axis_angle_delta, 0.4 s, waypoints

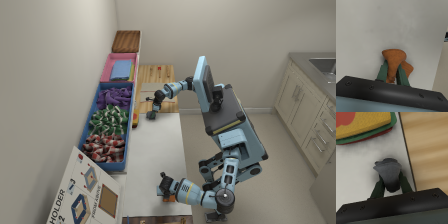R 554 -401 26, 31 1 -95, -1 -100 -1, 35. L 467 375 26, -1 -31 -95, -100 0 0, 21. Base. Camera 516 1232 1348, -5 -78 -62, -100 4 2

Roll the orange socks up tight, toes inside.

right position: 0.1 0.1 0.1; rotation: -0.44 0.89 -0.08 0.3; gripper: 5.0
left position: 0.0 0.0 0.0; rotation: 0.73 0.68 0.04 0.1; gripper: 2.1
base: 0.0 0.0 0.0
